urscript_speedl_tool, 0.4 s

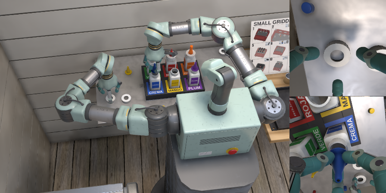R 22 1310 1103, 0 100 0, -66 0 -76, 14, tips 0 -14 146, 13 8 146, -14 8 146. L -203 1447 1049, 0 100 0, 80 0 60, 62, tips 0 39 146, 34 -19 147, -34 -20 147. Base. Camera 1497, -2 81 58, 100 2 0

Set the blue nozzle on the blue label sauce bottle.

speedl(in_tool([-0.002, -0.001, 0.040, 0.00, 0.00, 0.00]), a=5) # right
rq_move(255) # right
set_thumb([0.000, 0.000, 0.000]) # right
set_index([0.000, 0.000, 0.000]) # right
set_middle([0.000, 0.000, 0.000]) # right
speedl(in_tool([0.001, 0.000, 0.061, 0.00, 0.00, 0.00]), a=5) # left
rq_move(143) # left
set_thumb([0.000, 0.000, 0.000]) # left
set_index([0.000, 0.000, 0.000]) # left
set_middle([0.000, 0.000, 0.000]) # left
set_base([0.000, 0.000, 0.000])
